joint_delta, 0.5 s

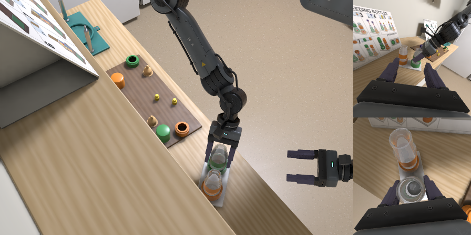R joints 34 49 -88 108 -4 -52 -100, 416 -161 75, 55 13 -83, 23 -97 1, 59. L joints 30 53 -87 104 8 17 -142, 379 44 181, 33 -92 -21, -94 -34 0, 66. Torso joints 678. Base. Camera 977 -1 1197, -47 -27 -84, -50 86 1

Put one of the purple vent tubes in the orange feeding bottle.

R500515504529493486505513 B500500500
